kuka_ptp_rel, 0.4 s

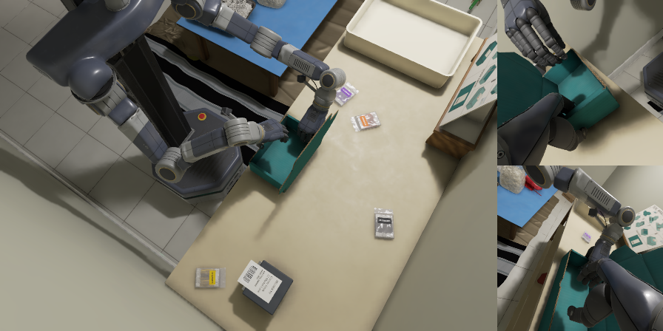R joints 6 48 -33 86 48 -93 -32, 507 0 119, 6 -3 -100, 29 96 -1, 50, tips 15 14 124, 21 79 125, 4 79 126, -13 80 122, -27 81 109. L joints 21 56 -39 50 69 -91 -84, 582 135 22, 5 0 -100, 6 100 0, 5, tips 15 -39 123, 21 -59 124, 4 -59 124, -12 -59 121, -28 -59 109. Torso joints 532. Base. Camera 795 -418 1194, -26 26 -93, 83 56 -7

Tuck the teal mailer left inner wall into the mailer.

R: PTP_REL {A1 -3.29, A2 -5.69, A3 -0.20, A4 8.57, A5 -11.74, A6 6.21, A7 17.88}
R: GRIP(50.3)
L: PTP_REL {A1 -1.31, A2 1.62, A3 0.41, A4 -3.57, A5 0.43, A6 0.45, A7 -1.55}
L: GRIP(0.0)
L: SET_middle({middle_x -0.2, middle_y 1.4, middle_z -0.9})
L: SET_little({little_x 0.0, little_y 1.6, little_z 0.1})
